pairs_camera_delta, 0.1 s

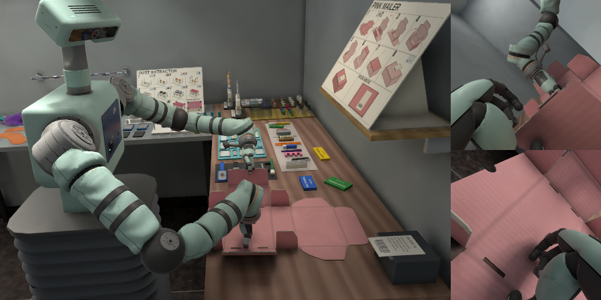R 62 279 1073, 3 98 17, 12 -17 98, 29, tips 13 11 91, 13 67 91, 5 37 63. L 81 87 1233, 9 99 -11, -5 11 99, 29, tips 13 -11 91, 13 -68 91, 5 -37 62. Base. Camera 688, -6 -92 -40

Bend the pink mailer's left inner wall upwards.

R: position x=+0 y=+4 z=+0 rotation rx=-0.6 ry=-0.1 rz=+0.1 grip=+3 thumb thumb_x=+0 thumb_y=+0 thumb_z=+0 index index_x=-1 index_y=+5 index_z=+2 middle middle_x=+0 middle_y=+0 middle_z=+0 | L: position x=-2 y=+8 z=-34 rotation rx=-0.3 ry=+0.0 rz=+0.0 grip=-1 thumb thumb_x=+0 thumb_y=+0 thumb_z=+0 index index_x=+0 index_y=+0 index_z=+0 middle middle_x=+0 middle_y=+0 middle_z=+0 | base forward=+0 left=+0 turn_left=+0.0
